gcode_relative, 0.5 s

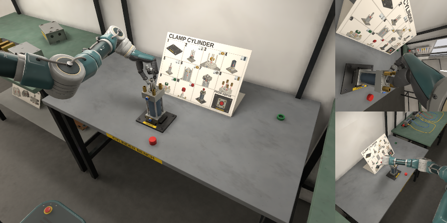R 637 -364 196, -29 -40 -87, 81 -58 0, 1, tips 15 35 124, 16 58 125, 6 44 69, -10 41 61, -21 40 56. Base. Camera -12 -885 771, 61 42 -67, 53 -85 -6

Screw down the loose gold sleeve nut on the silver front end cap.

G91 G1 X0.0 Y-0.7 Z-0.2 A0.1 B-0.1 C-11.6 S0.0
M100 (middle) 0.1 0.2 -4.6
M100 (ring) 0.1 0.4 -3.0
M100 (little) -0.5 0.4 -2.2
